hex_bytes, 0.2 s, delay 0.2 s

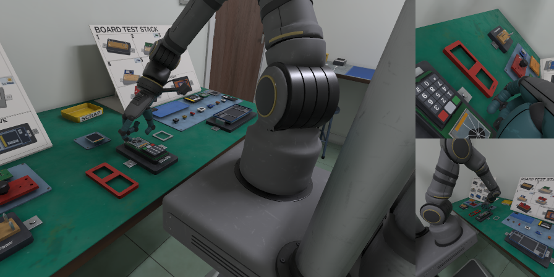R -149 299 513, 0 100 0, -59 0 -81, 26, tips 14 12 91, 13 66 92, 5 37 62. Base. Camera 341, 4 49 87, 100 -9 0

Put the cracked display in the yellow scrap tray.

8017FD84F800800800C1D8008008007FE7EB7FC800800800800800800
